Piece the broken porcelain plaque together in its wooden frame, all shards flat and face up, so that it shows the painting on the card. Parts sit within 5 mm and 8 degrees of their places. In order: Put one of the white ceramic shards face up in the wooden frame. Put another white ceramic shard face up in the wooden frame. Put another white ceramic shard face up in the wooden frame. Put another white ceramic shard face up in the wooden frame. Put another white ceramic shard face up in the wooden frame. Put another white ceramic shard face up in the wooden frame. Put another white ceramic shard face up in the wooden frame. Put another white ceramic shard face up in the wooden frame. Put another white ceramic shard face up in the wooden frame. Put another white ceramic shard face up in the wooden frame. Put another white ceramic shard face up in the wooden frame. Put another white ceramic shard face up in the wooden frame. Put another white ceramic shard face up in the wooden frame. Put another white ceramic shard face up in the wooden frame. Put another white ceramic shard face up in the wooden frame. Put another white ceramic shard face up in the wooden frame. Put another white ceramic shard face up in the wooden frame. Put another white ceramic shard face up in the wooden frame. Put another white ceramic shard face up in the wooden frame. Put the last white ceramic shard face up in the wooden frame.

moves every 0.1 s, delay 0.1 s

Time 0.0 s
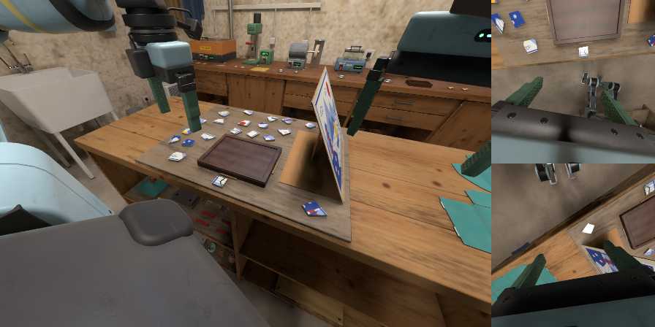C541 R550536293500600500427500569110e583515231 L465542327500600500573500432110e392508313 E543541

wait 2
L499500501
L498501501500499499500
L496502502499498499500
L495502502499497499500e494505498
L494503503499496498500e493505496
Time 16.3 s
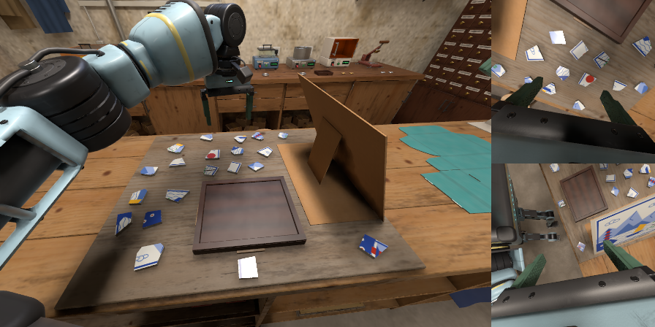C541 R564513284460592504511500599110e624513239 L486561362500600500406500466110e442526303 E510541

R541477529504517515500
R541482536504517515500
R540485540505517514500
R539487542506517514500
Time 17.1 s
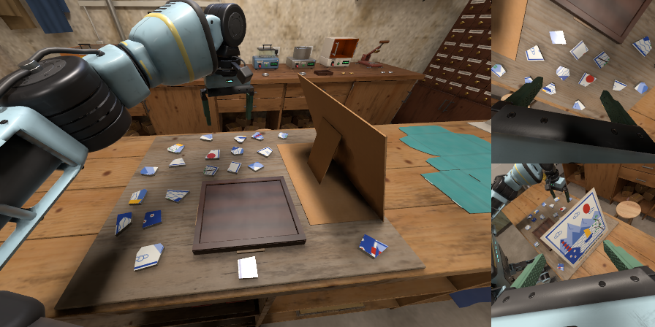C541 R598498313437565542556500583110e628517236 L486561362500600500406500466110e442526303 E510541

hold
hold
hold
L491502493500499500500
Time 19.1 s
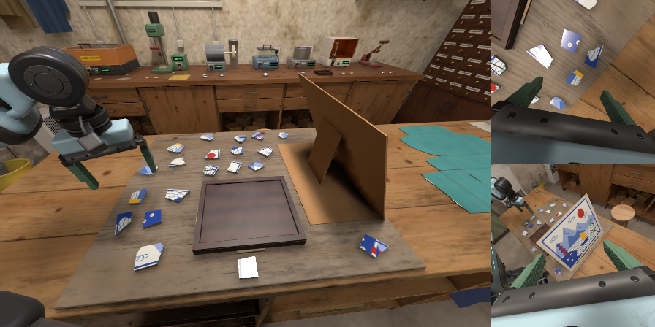C541 R599497314437564544558500582110e628517236 L428574316500600500411500454110e368538273 E510541

L500500500
B500500496
B499500487
B499501474
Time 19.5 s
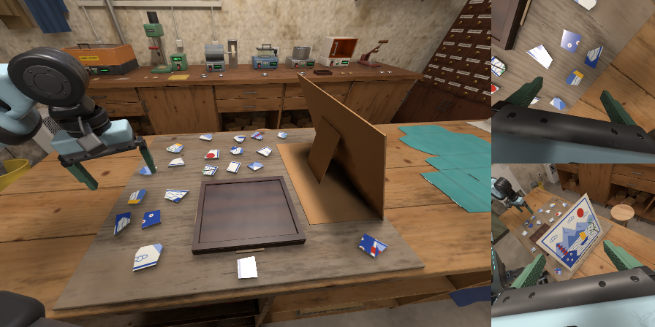C541 R599498314437564544558500582110e628517236 L428574316500600500411500454110e368538272 E510541

B499501462
B499501451
B499501442
B499502435
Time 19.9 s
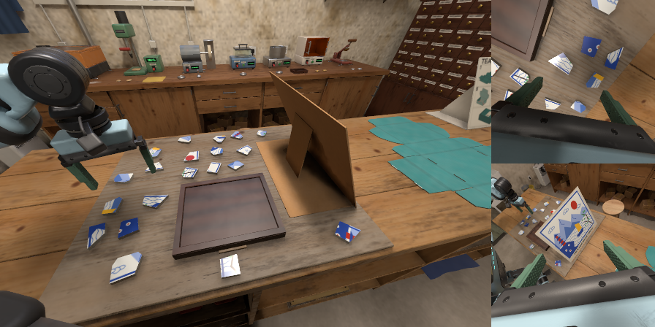C541 R599498314437564544558500582110e627517239 L428574316500600500411500454110e366538270 E510541

B498502429
B498502424
B498502422
B499502423
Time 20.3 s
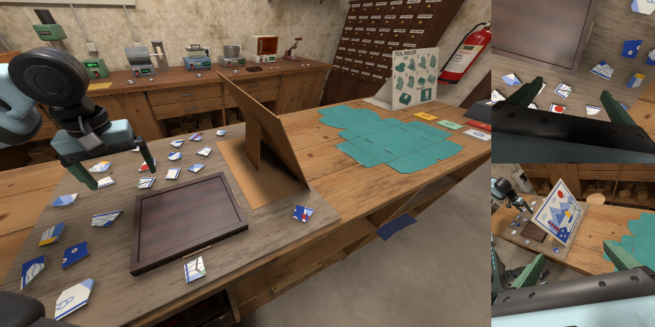C541 R599498314437564544558500582110e627517240 L428574316500600500411500454110e366538269 E510541

B499502425
B498502429
B498502435
B499502443
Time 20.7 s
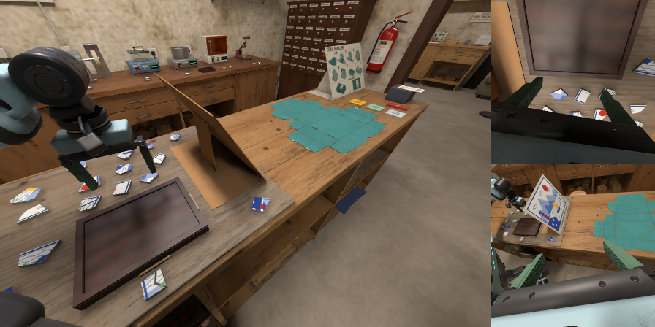C541 R599498314437564544558500582110e627517239 L428574316500600500411500454110e366538269 E510541

B499501452
B499501463
B499501475
B500500488
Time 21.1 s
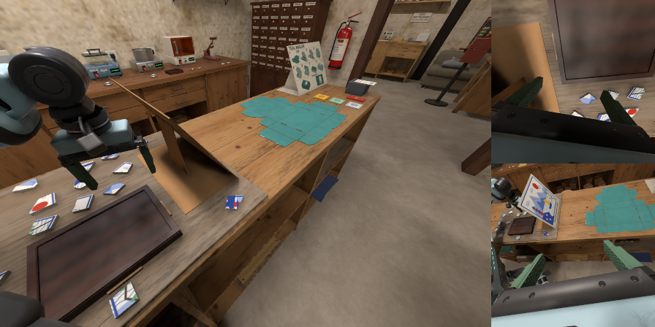C541 R599498314437564544558500582110e627517237 L428574316500600500411500454110e367538271 E510541

hold
hold
hold
hold
